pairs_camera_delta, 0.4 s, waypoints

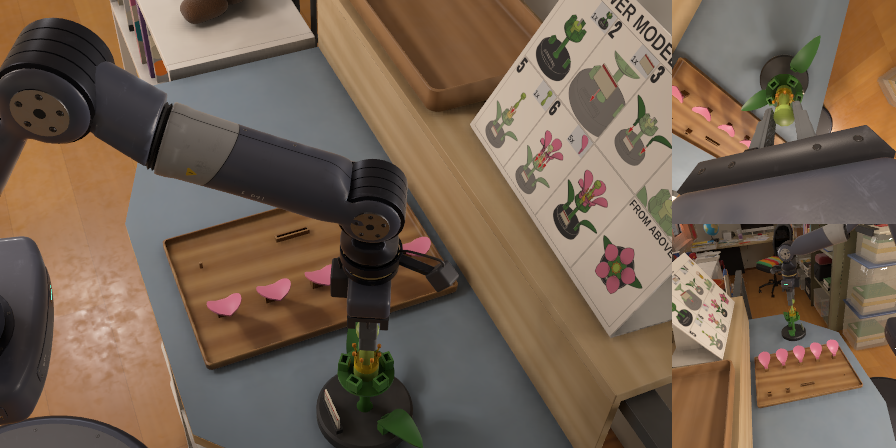R 40 129 1120, 1 68 73, -7 73 -68, 27. Base. Camera 1098, 0 -68 -73

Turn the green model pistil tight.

position x=-2 y=+0 z=+0 rotation rx=+0.1 ry=+34.8 rz=+37.9 grip=-3 | base forward=+0 left=+0 turn_left=+0.0
